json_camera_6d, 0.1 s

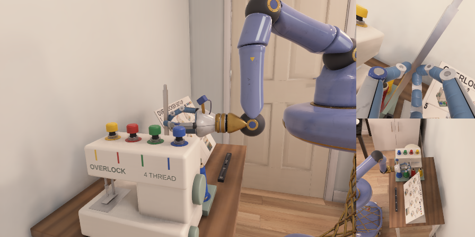R -28 11 703, -96 -2 26, 26 -22 94, 6, tips 0 -17 147, 7 6 143, -5 6 145. Base. Camera 414, -4 -97 -23
{"arm": {"position": [-0.028, 0.011, 0.703], "rotation": [-0.042, -0.975, -0.217, 0.261, -0.220, 0.940], "gripper": 0.006, "thumb": [0.000, -0.017, 0.147], "index": [0.007, 0.006, 0.143], "middle": [-0.005, 0.006, 0.145]}, "base": [0.000, 0.000, 0.000]}

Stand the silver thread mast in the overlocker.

{"arm": {"position": [-0.022, 0.012, 0.714], "rotation": [-0.046, -0.977, -0.208, 0.268, -0.213, 0.940], "gripper": 0.000, "thumb": [0.000, -0.001, 0.139], "index": [-0.004, -0.003, 0.136], "middle": [0.008, -0.007, 0.135]}, "base": [0.000, 0.000, 0.000]}
